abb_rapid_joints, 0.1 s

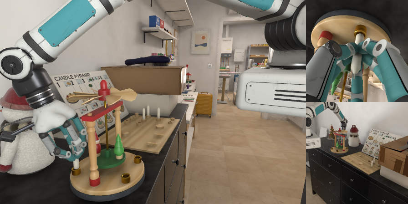R joints -38 63 65 -4 73 114, 533 350 1047, -24 -27 -93, 29 -94 20, 9, tips 0 -11 147, 12 -3 147, 8 11 147, -8 12 147, -11 -4 146. Torso joints 899. Base. Camera 113 638 1291, 50 -84 -22, -86 -52 0
MoveAbsJ [-38.0,62.5,65.4,-3.7,72.9,114.4], vmax, fine, tool0;
g_MoveTo 9.4;
Set_thumb [0.0,-10.9,147.0];
Set_index [12.1,-3.5,146.5];
Set_middle [7.6,10.8,146.5];
Set_ring [-7.8,11.6,146.6];
Set_little [-11.3,-3.8,145.9];
Set_torso [899.3];
Set_base [0.0,0.0,0.0];

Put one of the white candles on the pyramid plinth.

MoveAbsJ [-38.0,63.2,65.1,-3.7,72.4,114.4], vmax, fine, tool0;
g_MoveTo 0.0;
Set_thumb [0.0,2.4,139.6];
Set_index [-4.1,3.4,136.3];
Set_middle [-2.7,-6.0,134.5];
Set_ring [2.8,-3.6,135.8];
Set_little [5.6,1.8,134.8];
